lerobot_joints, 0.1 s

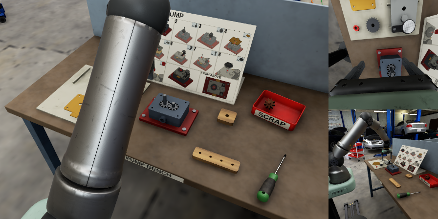R joints 5 40 32 94 -25 54 126, 569 166 144, 0 0 -100, 100 0 0, 110. Torso joints 588. Camera -47 -217 741, 64 31 -70, 43 -90 -1
{"j1.pos": 4.8, "j2.pos": 39.5, "j3.pos": 31.8, "j4.pos": 93.7, "j5.pos": -24.6, "j6.pos": 53.8, "j7.pos": 125.7, "grip.pos": 100, "t1.pos": 588.2}

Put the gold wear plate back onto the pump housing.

{"j1.pos": -0.6, "j2.pos": 39.9, "j3.pos": 31.6, "j4.pos": 93.1, "j5.pos": -24.6, "j6.pos": 53.9, "j7.pos": 130.7, "grip.pos": 100, "t1.pos": 588.1}
